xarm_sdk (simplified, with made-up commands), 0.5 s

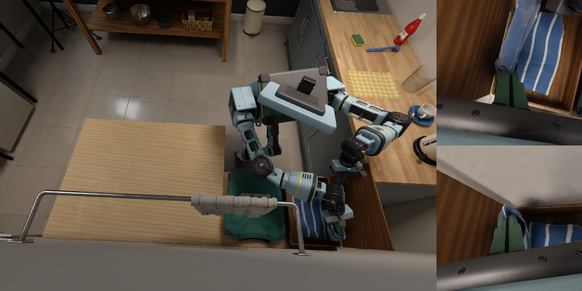R 747 59 167, 71 25 -66, 6 -95 -29, 2. L 539 121 213, 48 2 -88, -19 -97 -12, 3. Base. Camera 663 -520 1131, -40 11 -91, 19 98 4
right.set_servo_cartesian([747.4, 59.3, 167.0, -156.0, -43.7, -13.8])
right.set_gripper_position(19)
left.set_servo_cartesian([539.2, 121.4, 213.1, -172.0, -27.5, -15.0])
left.set_gripper_position(20)
base.move(0.0, 0.0, 0.0)

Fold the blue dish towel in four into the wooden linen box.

right.set_servo_cartesian([748.6, 58.2, 167.4, -155.9, -43.9, -13.9])
right.set_gripper_position(0)
left.set_servo_cartesian([538.2, 121.2, 213.9, -172.0, -27.5, -14.9])
left.set_gripper_position(0)
base.move(-0.3, -0.2, 0.0)
